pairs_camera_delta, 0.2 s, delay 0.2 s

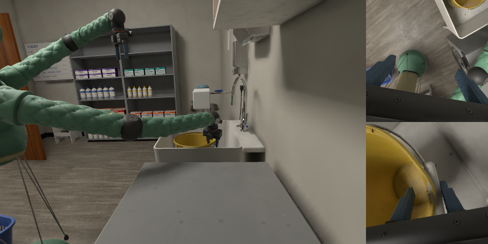R 192 143 1279, 10 79 60, 88 21 -43, 47. L -350 -375 1140, 5 96 26, 63 17 -76, 110. Camera 1277, -6 -96 -26

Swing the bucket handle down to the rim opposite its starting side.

R: position x=+1 y=+11 z=+3 rotation rx=-0.1 ry=+0.1 rz=-0.1 grip=-1 | L: position x=+0 y=+0 z=+0 rotation rx=+0.0 ry=+0.0 rz=+0.1
